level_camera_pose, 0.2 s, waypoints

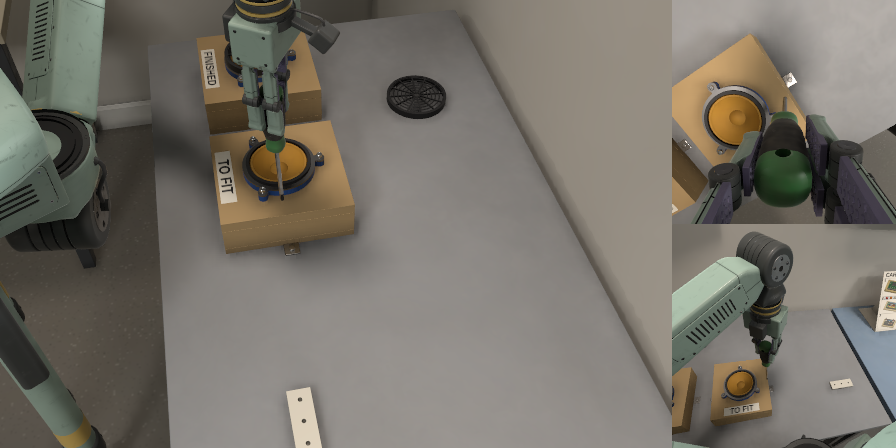R -78 603 693, 0 100 0, -35 0 -94, 31. Base. Camera 873, 0 77 64, 100 0 0
R481651423500600500465500406031 B500500500

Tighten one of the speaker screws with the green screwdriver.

R479651424500600500509500400018
